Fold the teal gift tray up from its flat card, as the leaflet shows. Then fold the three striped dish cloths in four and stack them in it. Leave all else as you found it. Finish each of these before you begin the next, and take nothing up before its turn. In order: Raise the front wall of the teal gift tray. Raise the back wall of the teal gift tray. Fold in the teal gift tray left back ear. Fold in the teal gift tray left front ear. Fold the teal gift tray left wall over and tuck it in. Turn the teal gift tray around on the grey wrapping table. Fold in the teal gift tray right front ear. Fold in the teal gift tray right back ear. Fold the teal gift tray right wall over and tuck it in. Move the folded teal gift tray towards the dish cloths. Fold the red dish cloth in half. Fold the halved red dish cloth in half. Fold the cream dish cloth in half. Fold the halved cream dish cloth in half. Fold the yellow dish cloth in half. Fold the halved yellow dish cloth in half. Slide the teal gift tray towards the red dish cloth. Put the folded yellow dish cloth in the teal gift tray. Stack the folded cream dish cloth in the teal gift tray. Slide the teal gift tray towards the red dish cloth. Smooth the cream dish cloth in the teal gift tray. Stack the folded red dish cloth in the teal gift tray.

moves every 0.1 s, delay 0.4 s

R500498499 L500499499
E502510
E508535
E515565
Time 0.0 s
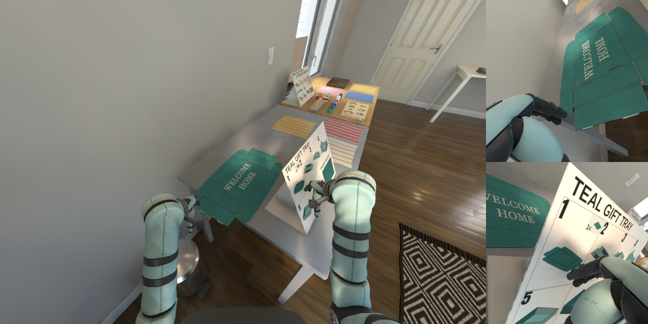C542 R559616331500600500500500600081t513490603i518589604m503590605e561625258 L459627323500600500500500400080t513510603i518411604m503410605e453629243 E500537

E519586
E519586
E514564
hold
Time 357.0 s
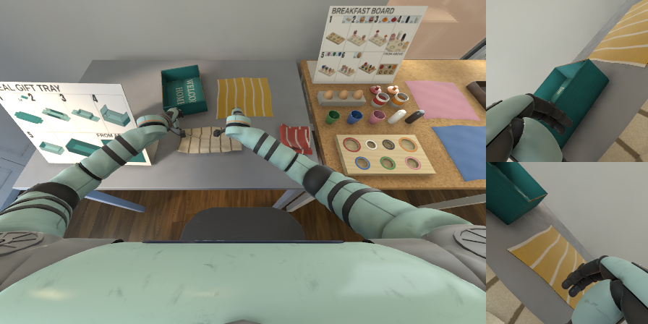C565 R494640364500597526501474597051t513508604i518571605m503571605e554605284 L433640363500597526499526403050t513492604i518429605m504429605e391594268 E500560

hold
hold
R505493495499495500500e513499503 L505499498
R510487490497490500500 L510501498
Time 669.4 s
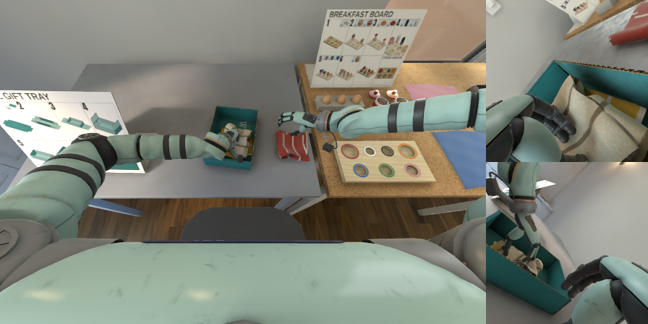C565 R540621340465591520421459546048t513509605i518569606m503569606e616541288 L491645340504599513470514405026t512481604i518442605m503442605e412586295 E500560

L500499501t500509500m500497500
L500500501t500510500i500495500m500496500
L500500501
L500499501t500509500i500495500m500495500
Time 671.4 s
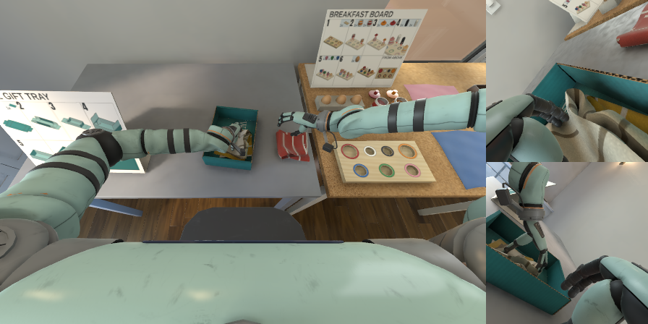C565 R540621340465591520421459546048t513509605i518569606m503569606e616541288 L493644345504599513470513405080t513509604i518418605m504415605e415584298 E500560

Lt501480502i500511501m500505501
Lt501486500i500507500m500504500
Lt500496499i500502499
Lt500502499i500498499m500501500
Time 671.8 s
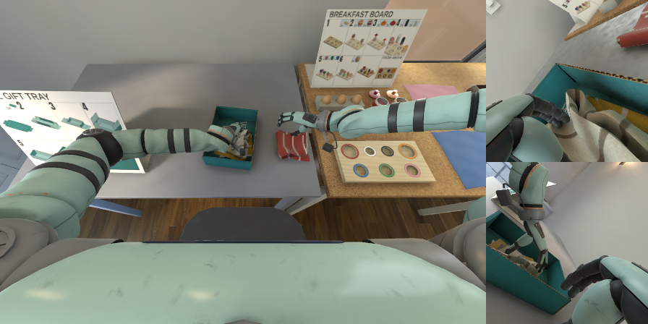C565 R540621340465591520421459546048t513509605i518569606m503569606e616541288 L493644345504599513470513405070t512503605i518422606m503418605e415584298 E500560

Lt500503499i500498499m500502500
L499499499i500500499m500503500
Lt500502499i500501500
Lt500501499i500502500m500503500
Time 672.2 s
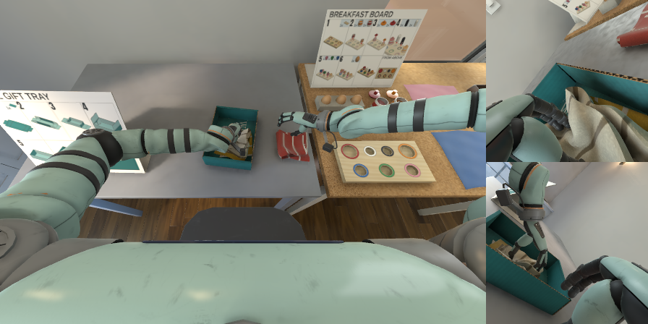C565 R540621340465591520421459546048t513509605i518569606m503569606e616541288 L493644345504599513470513405051t513490606i518429606m503422605e415584298 E500560

Lm500503500
Li500502500m500503500
Lm500503500
Lt500499500
Li500501500
Lm500501500
Li500501500m500501500
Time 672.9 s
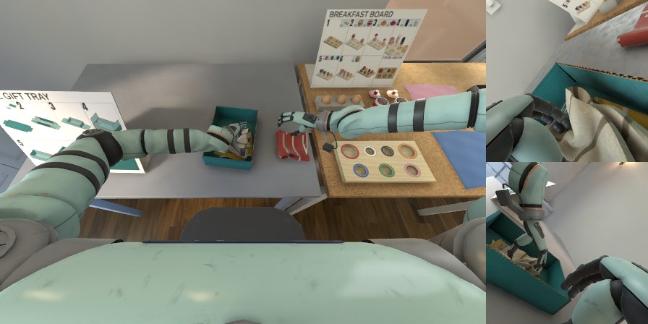C565 R540621340465591520421459546048t513509605i518569606m503569606e616541288 L493645345504599513470514405048t513490604i517432605m504428605e415584298 E500560

L499495499
L499489499i500501500m500501500
L500485499m500501500
L500484499t500502500i500498500m499500500e499492505
L498482498t500506500i500493500m500496500e497489505
L496477498
L495474497
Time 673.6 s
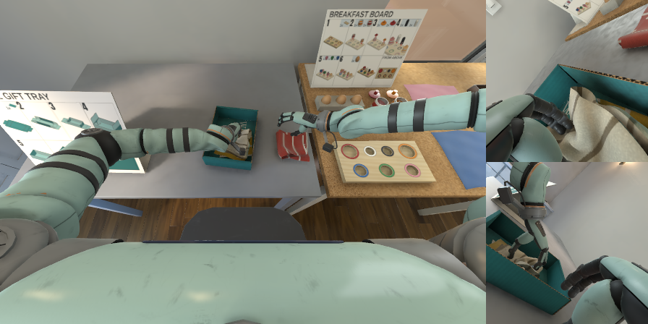C565 R540621340465591520421459546048t513509605i518569606m503569606e616541288 L493643345504599513470513405047t513490604i517432605m504429605e414584298 E500560

L495474496t500498500i501500500m500501500
L489478494501501500500t500494500i500504500m500505500
L479484490502504499500
L474488488502506499500t500495500i500505500m500505500
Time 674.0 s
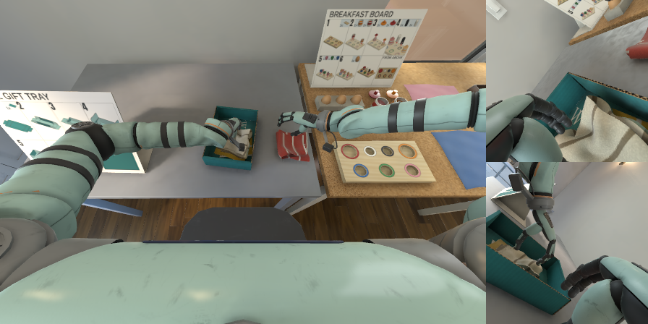C565 R540621340464591520421459546048t513509605i518569606m503569606e616541288 L493635345504599513470514405055t513494604i517427605m503427605e412579299 E500560

L472490488502506499500t500495500i500505500m500505500e470484487
L472490488502506499500i500505500m500505500
L473489487502506499500i500502500m500501500
L473489488502506499500t500489499i500507499m500504499
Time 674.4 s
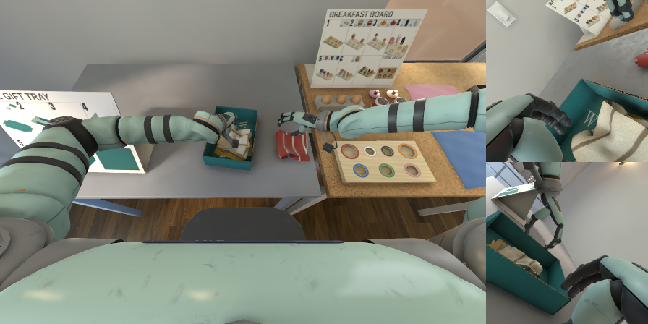C565 R540621340464591520421459546048t513509605i518569606m503569606e616541288 L487625342505599515468516407049t513491604i518429605m503430605e405575298 E500560

L473490488502506499500t500498500i500503500m500502500
L481492491501505499500t500491499i500507499m500505499
L492496496t499505500i500498500m500499500
L498499499i500497500
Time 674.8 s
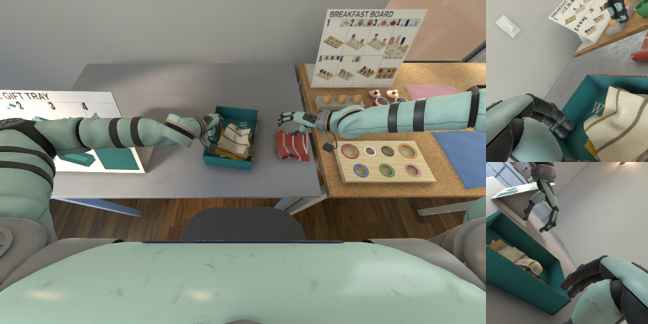C565 R540621340464591520421459546048t513509605i518569606m503569606e616541288 L474621337508598518459520411039t513486604i518434605m504434605e388566288 E500560

hold
hold
hold
hold
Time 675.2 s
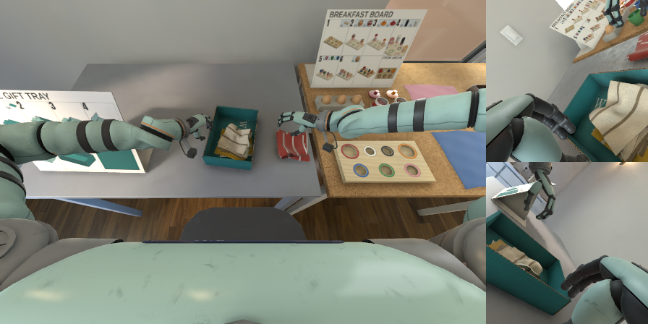C565 R540621340465591520421459546048t513509605i518569606m503569606e617541288 L468618334511598519454522414031t513482604i518439605m504437605e383562284 E500560

hold
L501499499
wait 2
L501499500i500499500m500499500
L508504509501502500500
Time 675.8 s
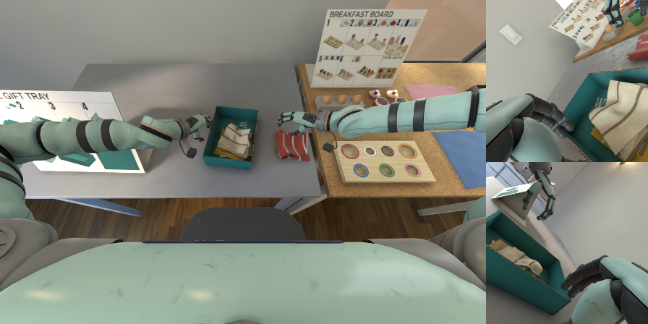C565 R540621340465591520421459546048t513509605i518569606m503569606e617541288 L468618334510598519454521414038t512486604i518436605m503435605e383562284 E500560

L516510519502504499500
L519513523502505499500t501501500
L519513523502505499500e519508516
L519512523502505499500
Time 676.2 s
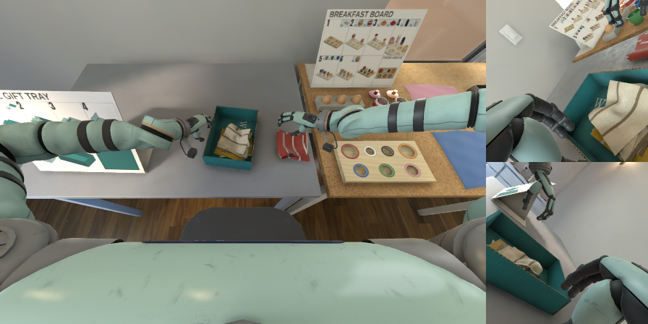C565 R540621340465591520421459546048t513509605i518569606m503569606e616541288 L468619334510598519454521414038t512486604i518436605m503435605e383563284 E500560

L519512521502505499500
L514514516502503499500
L510517510
L508518507
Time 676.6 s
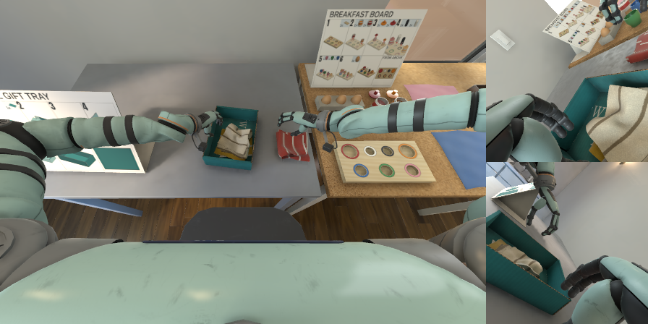C565 R540621340465591520421459546048t513509605i518569606m503569606e616541288 L477625345513597520448524418039t513487604i518435605m503435605e393568292 E500560

L507517507
L504514504
L501511500
L500509499
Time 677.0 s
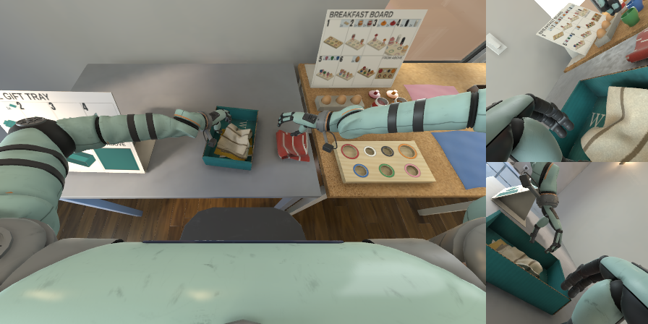C565 R540621340465591520421459546048t513509605i518569606m503569606e616541288 L483633352515597521445526421040t513487604i518435605m503435605e400574295 E500560

L499509498
L498505496
L496501495
L495499494
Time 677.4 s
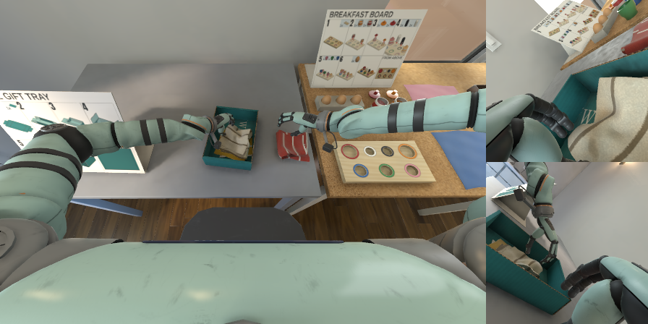C565 R540621340465591520421459546048t513509605i518569606m503569606e616541288 L485640354515597521445526421040t513487604i518435605m503435605e403578295 E500560

L495499494
L495499494
L496499494
L496498494
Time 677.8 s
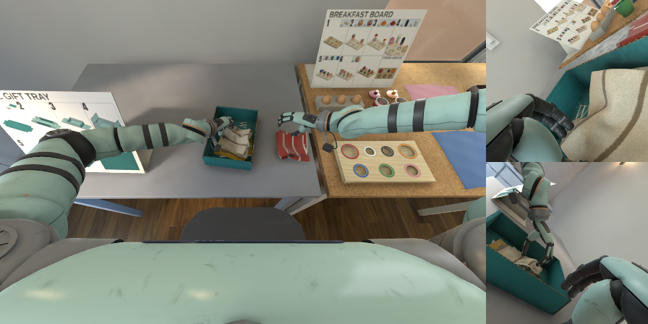C565 R540621340465591520421459546048t513509605i518569606m503569606e616541288 L484642353515597521445526421040t513487604i518435605m503435605e402580293 E500560

L496497494
L497493496
L499488498e497489505
L499485499e497487506
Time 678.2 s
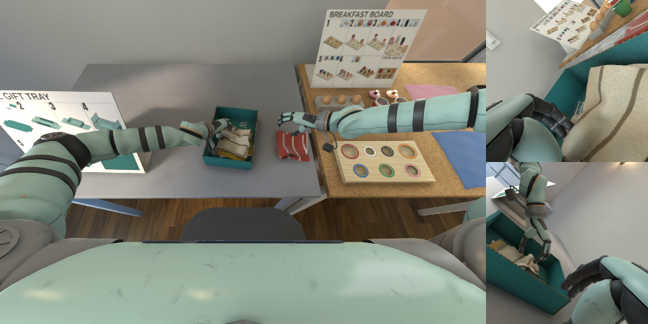C565 R540621340465591520421459546048t513509605i518569606m503569606e616541288 L482642350515597522445526421040t513487604i518435605m503435605e399580291 E500560

L500485499
L500490499
hold
hold
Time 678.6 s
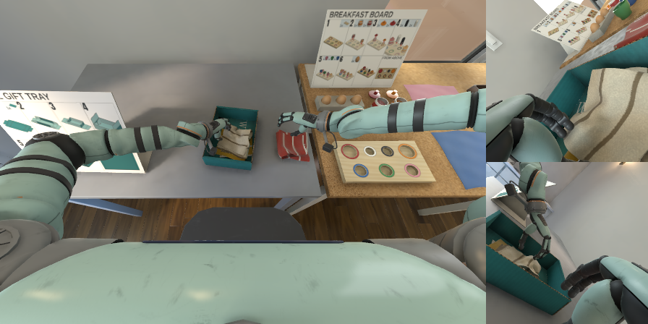C565 R540621340465591520421459546048t513509605i518569606m503569606e616541288 L481639349515597522445526421040t513487604i518435605m503435605e398576292 E500560

hold
L492489492500501500500
L484480485
L481477482
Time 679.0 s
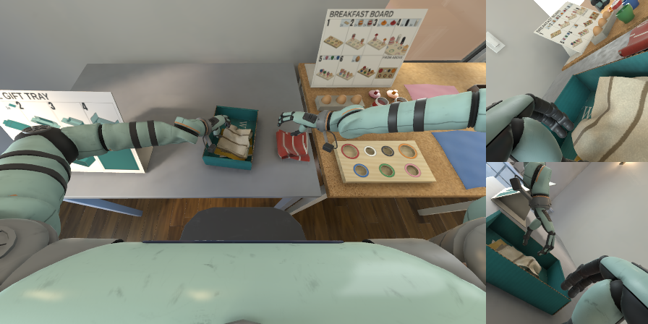C565 R540621340465591520421459546048t513509605i518569606m503569606e616541288 L481636349515597521445526421040t513487604i518435605m503435605e397575292 E500560

L481477481
L482481481499499500500
L481486481
L481488481499498500500
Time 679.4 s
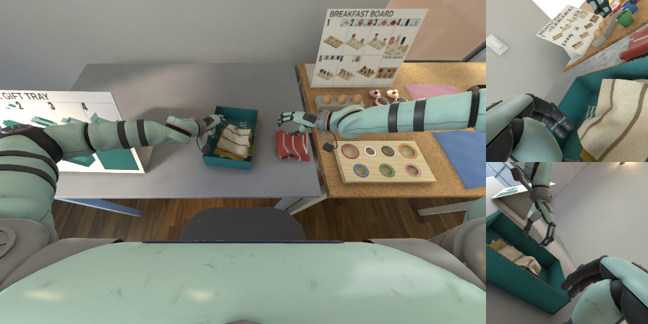C565 R540621340464591520421459546048t513509605i518569606m503569606e616541288 L476630345515597521444526421040t513487604i518435605m503435605e393571290 E500560

L482488480499498500500
L482487480499498501500
L482488482499498501500
L489493489
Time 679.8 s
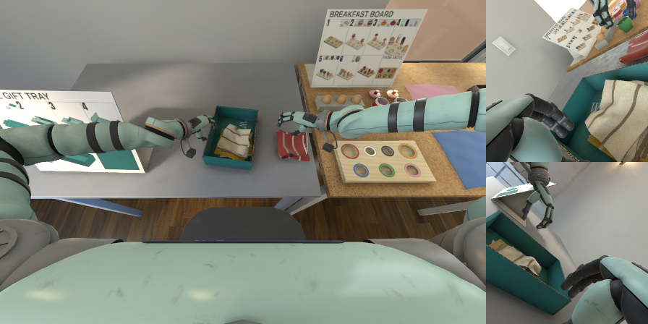C565 R540621340465591520421459546048t513509605i518569606m503569606e616541288 L467622336514597521446525420040t513487604i518435605m503435605e382564282 E500560

L497497496
hold
hold
hold
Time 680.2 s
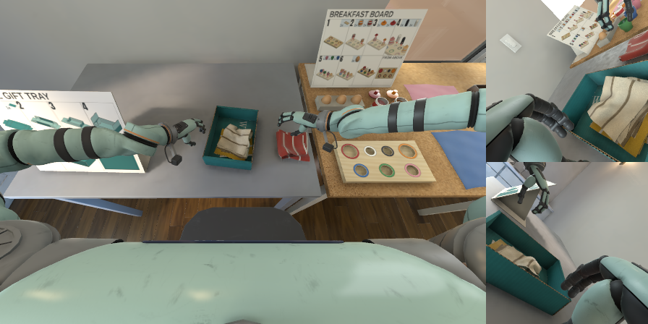C565 R540621340465591520421459546048t513509605i518569606m503569606e617541288 L460618329513597520448524418040t513487604i518435605m503435605e377559276 E500560

R498503498499495496500t500503500i500498500m500497500
R497507498498491492500t500509500i500493500m500494500
R497508500497489490500t500511500i500490500
R498508500496489490500t500505500i500494500m500494500
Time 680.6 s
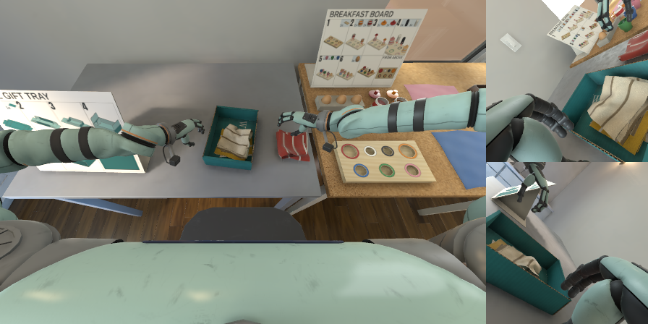C565 R540621340465591520421459546048t513509605i518569606m503569606e616541288 L460618329513597520448524418040t513487604i518435605m503435605e376558275 E500560

R498508499497489490500t500504500i500495500m500494500
R498508499497489490500t500507499i500494499m500496499
R498507499497490490500t500502500i500498500e469489517
R498508499497490490500m500499500e471492514
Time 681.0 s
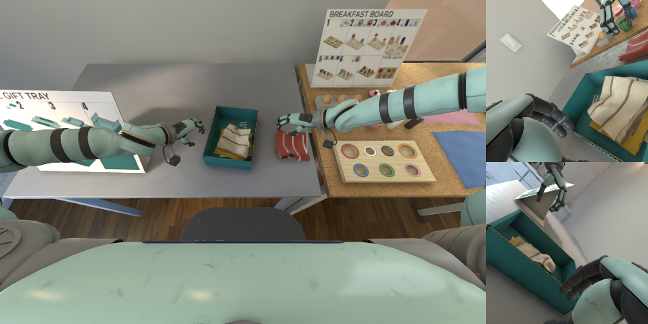C565 R540625340474596511411472535032t513518605i518561606m503563606e605533298 L460618329513597520448524418040t513487604i518435605m503435605e376558275 E500560

R498509499497489490500i500502500e470496514
R498508499497489490500t500499500e471497512
R498510498498491491500e477503510
R499510499500493493500
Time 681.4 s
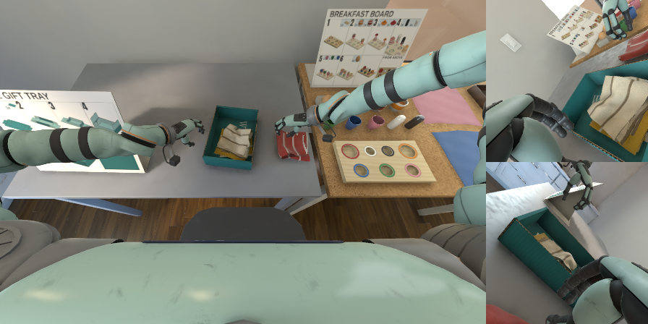C565 R539630340487599504403487520025t513521605i518558606m503559605e592528305 L460618329513597520448524418040t513487604i518435605m503435605e376558275 E500560

R500512499500494494500
R499511499500494495500
R500507499500496497500
hold
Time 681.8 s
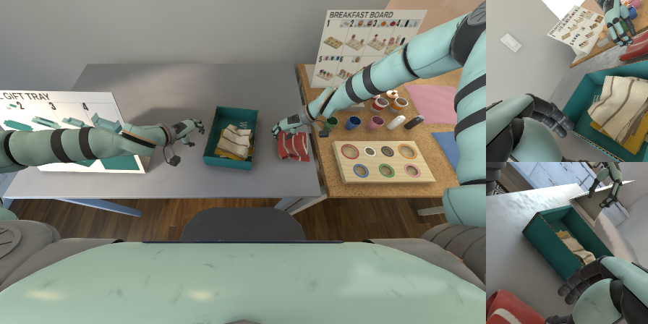C565 R539634340499600500400499507026t513520605i518559605m503558605e585528308 L460618329513597520448524418040t513487604i518435605m503435605e377558275 E500560

hold
hold
hold
hold
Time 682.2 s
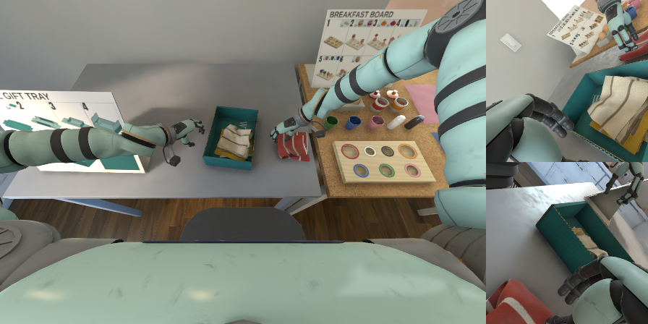C565 R539638340505600500400505500026t513520605i518559605m503558605e578530311 L460618329513597520448524418040t513487604i518435605m503435605e377558275 E500560

R501499499
hold
R501499499
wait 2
R500505499t500501500i500499500m500499500e505509500
R500511499e508516500
R500513499e507518500
R500512499e505517500
R500510499e504515500
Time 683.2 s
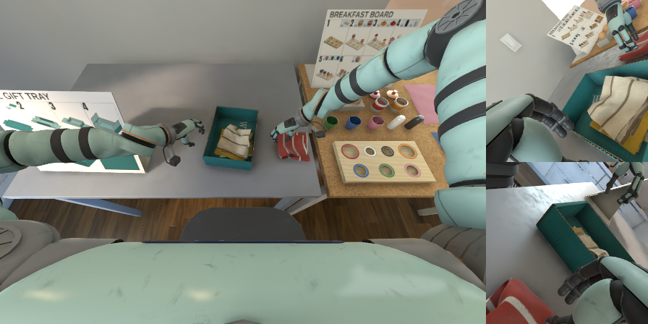C565 R539638340505600500400505500026t513520605i518559605m503558605e579530311 L460618329513597520448524418040t513487604i518435605m503435605e376558275 E500560

R500507499
R501505499
R501504499
R500502499
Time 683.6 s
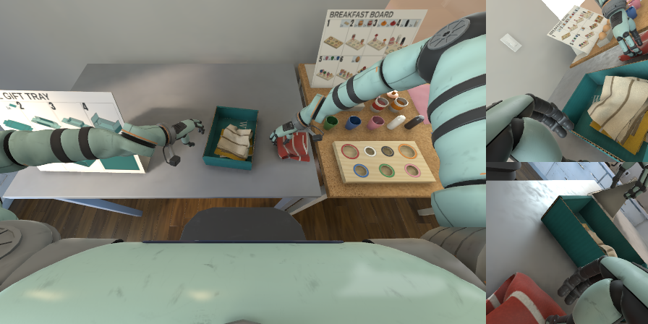C565 R539644340505600500400505500024t513521605i518558605m504558605e582537311 L460618329513597520448524418040t513487604i518435605m503435605e376558275 E500560

hold
hold
hold
hold
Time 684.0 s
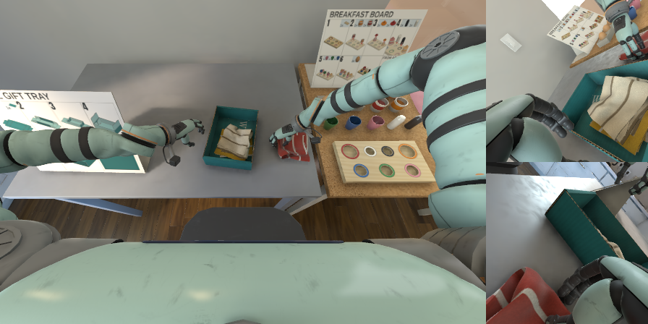C565 R539647340505600500400505500024t513521605i518558605m504558605e582541311 L460618329513597520448524418040t513487604i518435605m503435605e376558275 E500560

R500500499
R500501499
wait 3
R501500499500500501500t500503500i500498500m500498500
Rt500507498i500496499m500498499
R502500499t500503500i500498500m500498500
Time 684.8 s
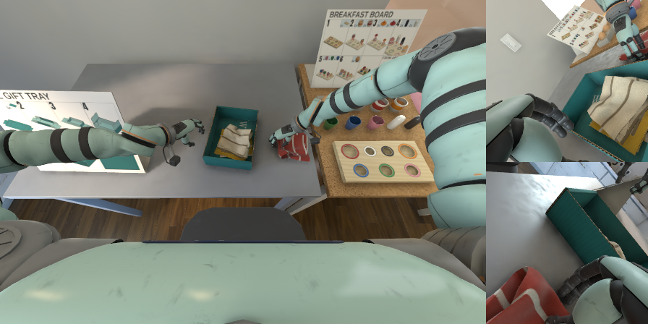C565 R539648340505600500400505500025t513520605i518558605m504558605e582541311 L460618329513597520448524418040t513487604i518435605m503435605e376558275 E500560

Rt500506499i500497500m500498500
R502500499t501513497i499492498m500496499
Rt500503500i500497500m500496500
R502500499t501506499i500496499m500497499
R502500498t502516494i500489496m500493498
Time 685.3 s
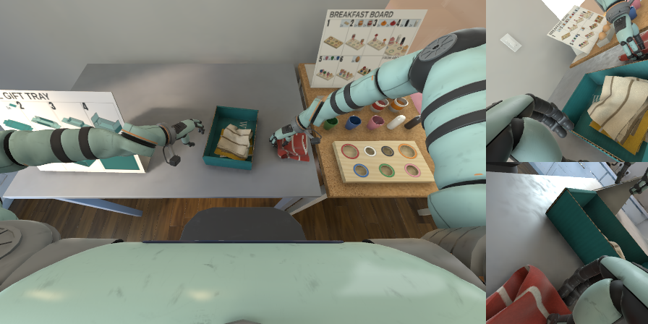C565 R539648340505600500400505501019t513523604i518555605m504556605e583541311 L460618329513597520448524418040t513487604i518435605m503435605e376558275 E500560

R503501498t503527486i499481491m500489495
Rt503526487i499482492
R503500499m501491496
R503500499
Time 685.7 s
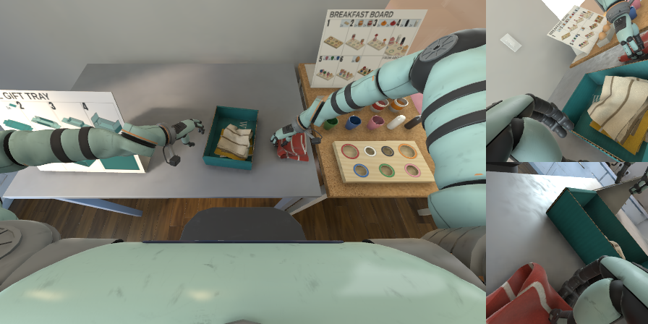C565 R540648340505600500400505500011t513529604i518552605m504553605e583541311 L460618329513597520448524418040t513487604i518435605m503435605e376558275 E500560

Rt504523487i501482492m501490496
Rt503524487
R502501498i501481492
hold
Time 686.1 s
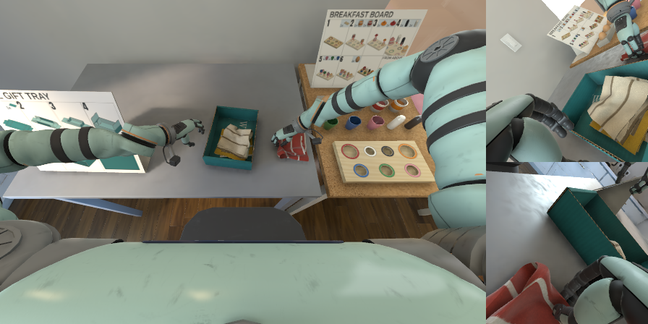C565 R541648340505600500400505500002t513535602i516548604m504550604e584542310 L460618329513597520448524418040t513487604i518435605m503435605e377558275 E500560

Rm500489496
Ri502481491
R502501499t504525486m500489495
Rt504526486i501480491
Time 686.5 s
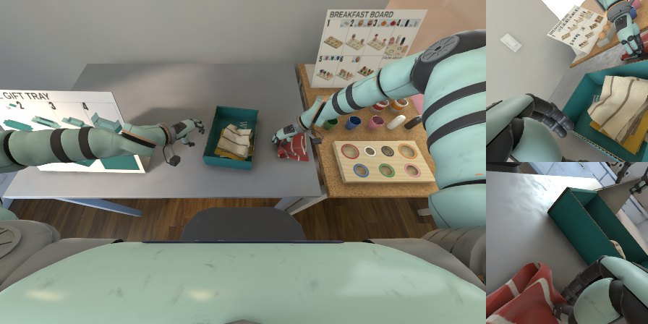C565 R541648340504600500400504500001t512534602i515548604m504549605e584542310 L460618329513597520448524418040t513487604i518435605m503435605e377558275 E500560

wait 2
Rt503527486m501489495
R501498499i498480490
R501494499
R502490498t503528485m501489495
R502487498e505493498
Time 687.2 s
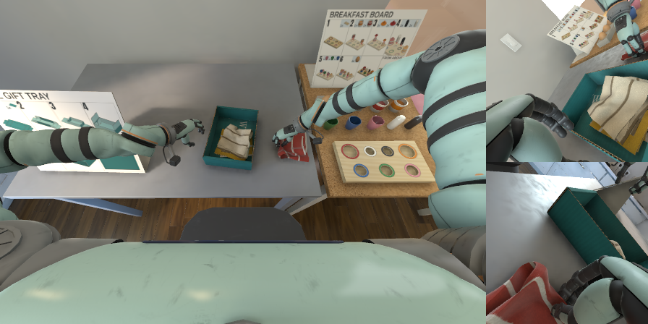C565 R541648340504600500400504500001t514534603i518547605m503547605e584542310 L460618329513597520448524418040t513487604i518435605m503435605e377558275 E500560

R501484499500499501500i498479490e506491497
R501480499500500502500e506489497
R500477499500501503500t503529484i498479489
R500475500500501503500i498479489m502489495
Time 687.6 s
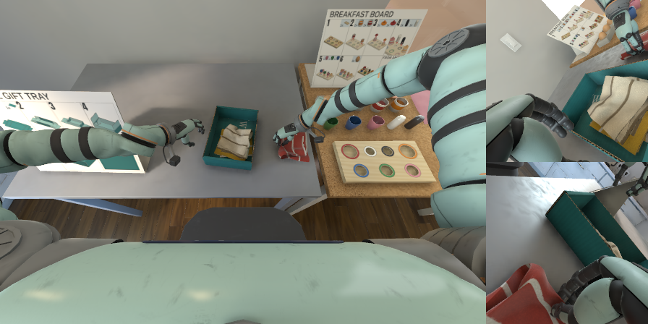C565 R541645340504600500400504500000t514534603i518547605m502547605e584540310 L460618329513597520448524418040t513487604i518435605m503435605e376558275 E500560

R500474499500500503500e510488494
R500474499500500503500m502489494
R499474499500501503500i498478489
R494474499499502504500
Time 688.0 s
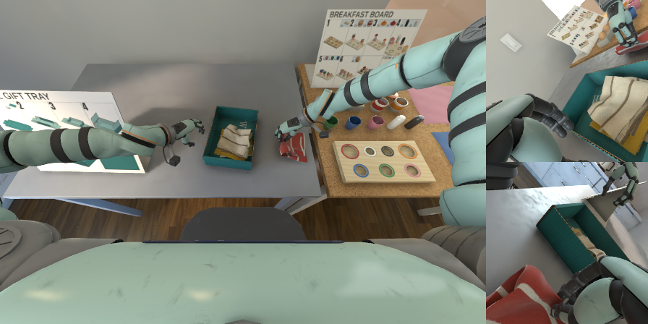C565 R541635340501600500400501501000t514534603i518547605m502546605e588532308 L460618329513597520448524418040t513487604i518435605m503435605e376558275 E500560

R489472499499503504500
R486471499500503504500m501489494 L500499499
R485471499500503504500t503530483
R486471499500503504500
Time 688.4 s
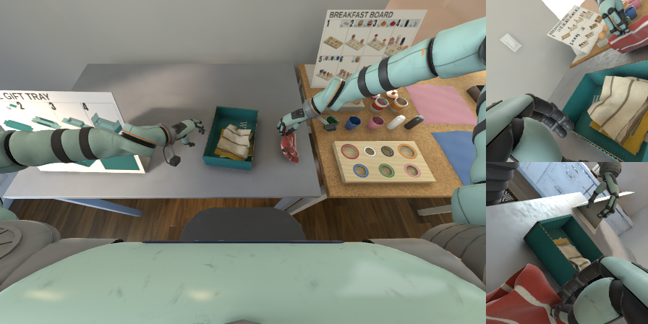C565 R540624340496600500400496503000t514533604i517546605m503546605e592525304 L460618329513597520448524418040t513487604i518435605m503435605e376558275 E500560

R487473499500502503500
R492483499500501502500
hold
R500498499
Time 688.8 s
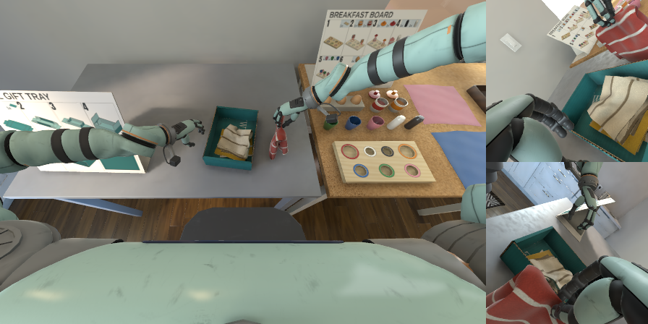C565 R534613340491600501401491507000t513533604i517546605m502545605e593520302 L460619329513597520448524418040t513487604i518435605m503435605e376558275 E500560

hold
hold
hold
hold
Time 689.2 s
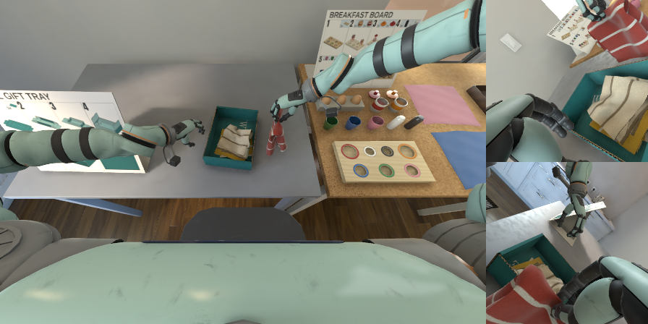C565 R531608340488599501401488508000t513533604i517546605m502545605e592515301 L460619329513597520448524418040t513487604i518435605m503435605e377558275 E500560

hold
hold
hold
hold
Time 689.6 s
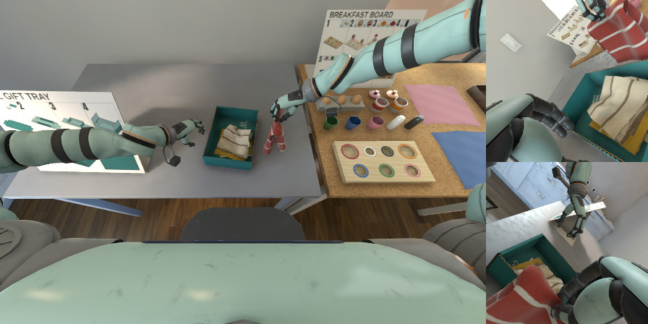C565 R531608340488599501401488508000t513533604i517546605m502545605e592515301 L460619329513597520448524418040t513487604i518435605m503435605e376558275 E500560

hold
hold
hold
hold
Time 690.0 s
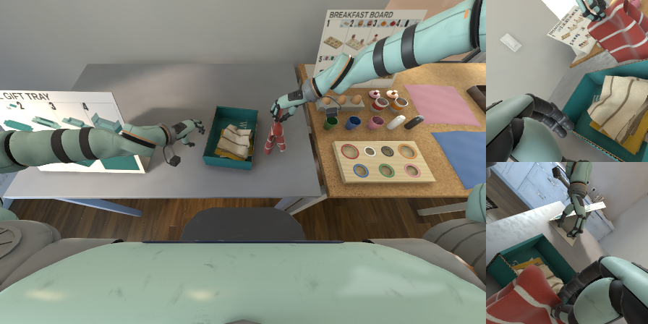C565 R531608340488599501401488508000t513533604i517546605m502545605e592515301 L460619329513597520448524418040t513487604i518435605m503435605e376558275 E500560

hold
hold
hold
hold
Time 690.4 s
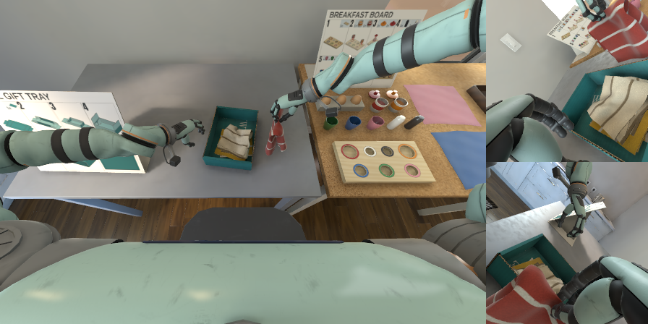C565 R531608340488599501401488508000t513533604i517546605m502545605e592515301 L460619329513597520448524418040t513487604i518435605m503435605e376558275 E500560

R492498498500502501500 L497496494t500503500i500496500m500496500
R483498497500503501500 L495493489500501500500t500504500
R480498496501503501500 L493493487500502500500
R479498496501503502500 L493493488500503500500
